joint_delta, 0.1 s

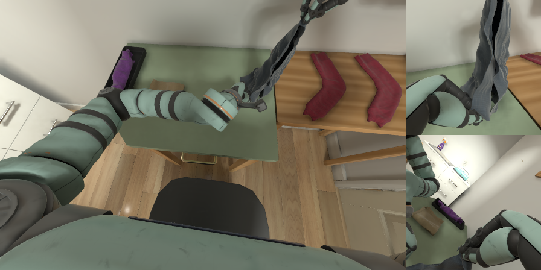R joints 80 73 -32 103 144 -76 -8, 523 -142 1034, 7 34 -94, 19 92 34, 0, tips 11 35 105, 19 37 104, 3 42 106. L joints 72 28 -63 123 48 -102 151, 471 -95 826, 12 -63 -77, -99 -17 -2, 0, tips 10 -40 104, 17 -43 106, 3 -40 106. Torso joints 128. Base. Camera 208 8 1202, 33 8 -94, 13 -99 -4

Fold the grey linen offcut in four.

Rt503514495i498494497m501495497 L519529516528557472492501t504485494i500512494m501507496 B500500500
